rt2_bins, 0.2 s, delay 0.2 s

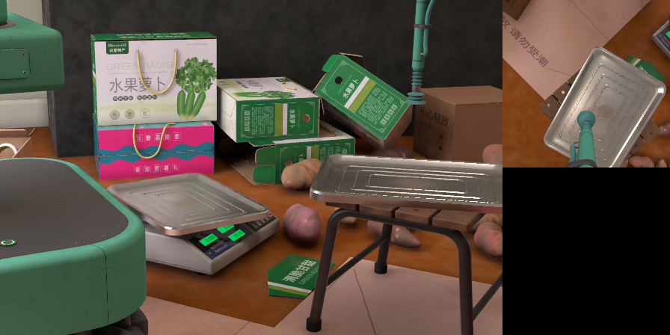R 709 -183 389, -1 0 -100, 0 100 0, 40. Camera -105 -1193 641, 45 85 -27, 89 -46 1

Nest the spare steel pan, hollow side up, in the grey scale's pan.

0 140 139 115 128 128 128 0
